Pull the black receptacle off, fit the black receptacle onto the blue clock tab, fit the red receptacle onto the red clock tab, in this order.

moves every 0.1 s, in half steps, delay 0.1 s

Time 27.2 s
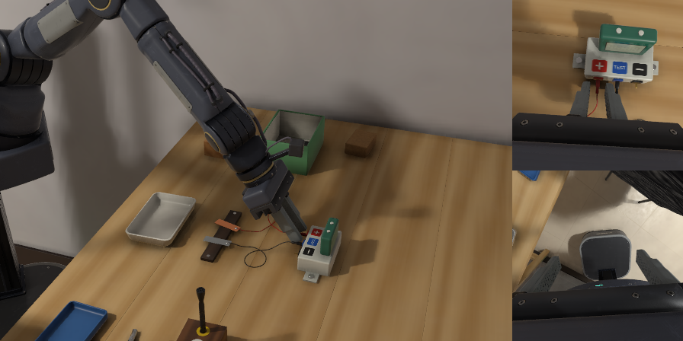C532 R377615461500600500406500466110e307549498 L523677482552583483468501405021e444578530

L492444503
L483418507
L470408510
L462416512
L465432511
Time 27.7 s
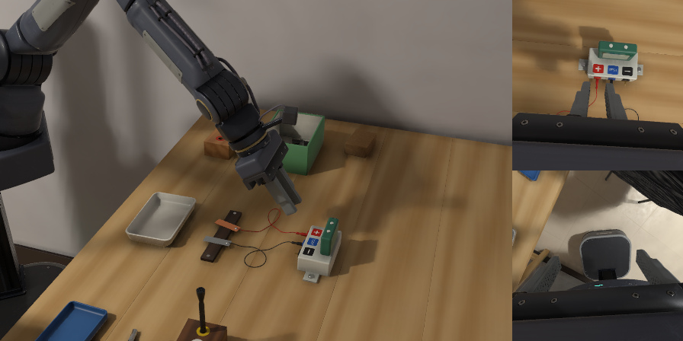C532 R377615461500600500406500466110e307549498 L518658484553583482467500405021e437566537

L475454510
L484474505
hold
hold
hold
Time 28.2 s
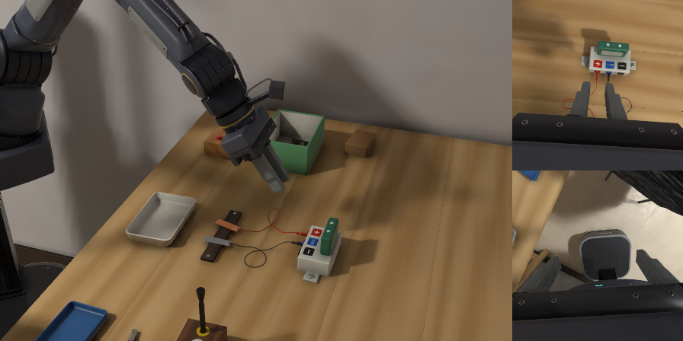C532 R377615461500600500406500466110e307549498 L515652485552583482468500405021e434562540

hold
hold
hold
hold
hold
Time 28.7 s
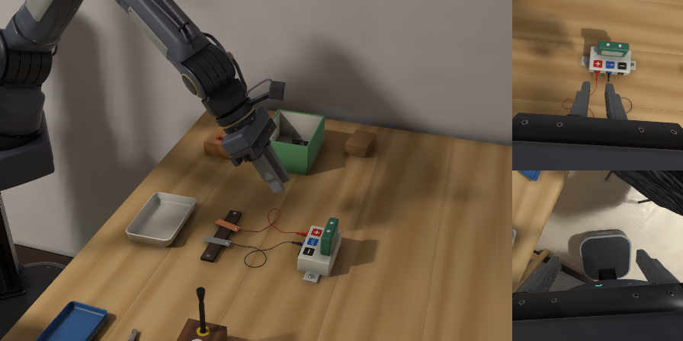C532 R377615461500600500406500466110e307549498 L515652485552583482468501405021e434562540

hold
hold
hold
hold
hold
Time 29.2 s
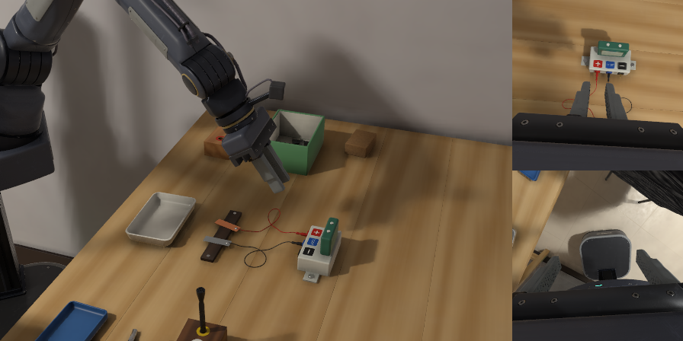C532 R377615461500600500406500466110e307549498 L515652485552583482468501405021e434562540

done
